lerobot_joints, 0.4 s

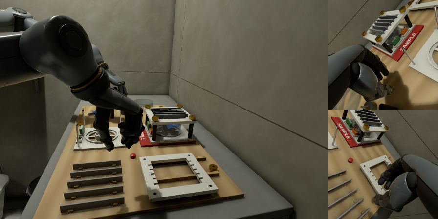R joints 41 62 -38 112 59 -66 26, 617 -190 970, 0 0 -100, 90 43 0, 21, tips 17 28 123, 25 66 125, 6 66 124, -13 40 67. L joints 77 85 -94 112 68 -29 36, 621 267 934, 5 -2 -100, -92 38 -5, 20, tips 17 -29 124, 25 -65 125, 6 -65 125, -13 -40 67. Torso joints 636. Base. Camera 602 -574 1171, 27 91 -31, 96 -26 7
{"right_j1.pos": 41.5, "right_j2.pos": 62.0, "right_j3.pos": -38.1, "right_j4.pos": 111.7, "right_j5.pos": 59.5, "right_j6.pos": -65.8, "right_j7.pos": 25.9, "right_grip.pos": 22, "right_thumb_x.pos": 17.0, "right_thumb_y.pos": 28.0, "right_thumb_z.pos": 123.4, "right_index_x.pos": 25.2, "right_index_y.pos": 65.7, "right_index_z.pos": 124.6, "right_middle_x.pos": 5.6, "right_middle_y.pos": 66.0, "right_middle_z.pos": 124.2, "right_ring_x.pos": -13.1, "right_ring_y.pos": 40.2, "right_ring_z.pos": 66.8, "left_j1.pos": 77.5, "left_j2.pos": 84.8, "left_j3.pos": -94.2, "left_j4.pos": 111.6, "left_j5.pos": 68.1, "left_j6.pos": -29.3, "left_j7.pos": 36.3, "left_grip.pos": 20, "left_thumb_x.pos": 16.7, "left_thumb_y.pos": -28.6, "left_thumb_z.pos": 123.7, "left_index_x.pos": 25.1, "left_index_y.pos": -64.6, "left_index_z.pos": 124.6, "left_middle_x.pos": 5.6, "left_middle_y.pos": -64.9, "left_middle_z.pos": 124.9, "left_ring_x.pos": -13.1, "left_ring_y.pos": -40.3, "left_ring_z.pos": 66.8, "t1.pos": 636.5, "forward.pos": 0.0, "left.pos": 0.0, "turn_left.pos": 0.0}

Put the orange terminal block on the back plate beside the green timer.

{"right_j1.pos": 41.6, "right_j2.pos": 62.0, "right_j3.pos": -38.0, "right_j4.pos": 111.7, "right_j5.pos": 59.5, "right_j6.pos": -65.9, "right_j7.pos": 25.9, "right_grip.pos": 22, "right_thumb_x.pos": 17.0, "right_thumb_y.pos": 27.7, "right_thumb_z.pos": 123.4, "right_index_x.pos": 25.1, "right_index_y.pos": 65.9, "right_index_z.pos": 124.7, "right_middle_x.pos": 5.6, "right_middle_y.pos": 65.4, "right_middle_z.pos": 124.5, "right_ring_x.pos": -13.1, "right_ring_y.pos": 40.7, "right_ring_z.pos": 66.6, "left_j1.pos": 71.6, "left_j2.pos": 78.3, "left_j3.pos": -89.9, "left_j4.pos": 107.6, "left_j5.pos": 44.3, "left_j6.pos": -49.5, "left_j7.pos": 81.1, "left_grip.pos": 21, "left_thumb_x.pos": 16.8, "left_thumb_y.pos": -28.4, "left_thumb_z.pos": 123.7, "left_index_x.pos": 25.1, "left_index_y.pos": -65.2, "left_index_z.pos": 124.6, "left_middle_x.pos": 5.6, "left_middle_y.pos": -65.3, "left_middle_z.pos": 124.9, "left_ring_x.pos": -13.3, "left_ring_y.pos": -40.3, "left_ring_z.pos": 66.9, "t1.pos": 635.3, "forward.pos": 0.0, "left.pos": 0.0, "turn_left.pos": 0.0}
